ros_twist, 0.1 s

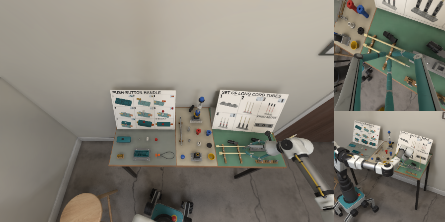R 592 -358 69, 10 47 -88, 17 -87 -45, 20, tips 0 -16 199, 14 8 199, -14 8 200. Base. Camera 142 11 1013, 51 17 -84, 32 -95 -1

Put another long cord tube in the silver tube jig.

twist: {linear: {x: -0.058, y: 0.103, z: -0.029}, angular: {x: 0.46, y: 0.17, z: 0.45}}
gripper: {position: 0.020}
thumb: {thumb_x: 0.000, thumb_y: 0.000, thumb_z: 0.000}
index: {index_x: 0.000, index_y: 0.000, index_z: 0.000}
middle: {middle_x: 0.000, middle_y: 0.000, middle_z: 0.000}
cmd_vel: {linear: {x: 0.000, y: 0.000}, angular: {z: 0.00}}
